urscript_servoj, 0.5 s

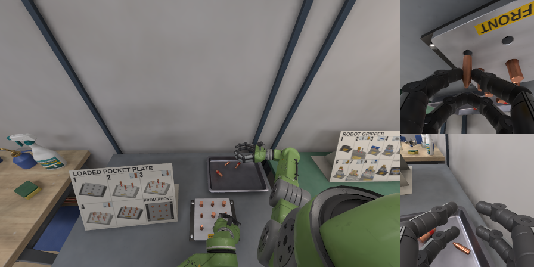R joints 47 15 49 15 114 -121 21, 563 -368 139, 56 78 -26, 82 -56 9, 22, tips 19 -19 146, 18 19 146, -18 19 147, -18 -19 146. L joints -76 -39 63 80 7 -88 -30, 262 -193 72, 42 -39 -82, 67 74 -1, 7, tips 18 11 146, 18 -12 146, -18 -4 146, -18 6 145. Torso joints 784. Base. Camera 112 -24 776, 70 -19 -68, -27 -96 0
servoj([0.8223, 0.2567, 0.8476, 0.2595, 1.9926, -2.1090, 0.3723]) # right
rq_move(210) # right
set_thumb([0.019, -0.019, 0.146]) # right
set_index([0.018, 0.019, 0.146]) # right
set_middle([-0.018, 0.019, 0.147]) # right
set_ring([-0.018, -0.019, 0.146]) # right
servoj([-1.3215, -0.6863, 1.1076, 1.3890, 0.1169, -1.5361, -0.5246]) # left
rq_move(242) # left
set_thumb([0.018, 0.011, 0.146]) # left
set_index([0.018, -0.012, 0.146]) # left
set_middle([-0.018, -0.004, 0.146]) # left
set_ring([-0.018, 0.006, 0.145]) # left
set_torso([0.784])
set_base([0.000, 0.000, 0.0000])

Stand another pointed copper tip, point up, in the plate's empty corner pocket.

servoj([-1.3116, -0.6830, 1.0899, 1.3811, 0.1184, -1.5042, -0.5355]) # left
rq_move(255) # left
set_thumb([0.018, -0.002, 0.140]) # left
set_index([0.018, 0.006, 0.138]) # left
set_middle([-0.018, 0.014, 0.136]) # left
set_ring([-0.018, -0.010, 0.137]) # left
